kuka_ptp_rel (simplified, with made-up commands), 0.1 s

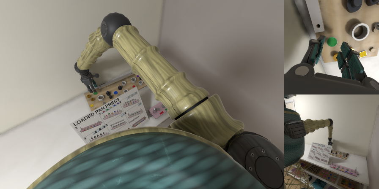R joints 102 -13 27 64 -36 -44 -30, 838 147 76, 0 0 -100, -97 25 0, 44. Torso joints 828. Base. Head -20 54. Camera 119 -25 846, 55 -20 -81, -34 -94 0

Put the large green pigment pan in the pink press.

PTP_REL {A1 -0.14, A2 0.27, A3 0.54, A4 0.08, A5 -0.89, A6 -0.18, A7 -3.05}
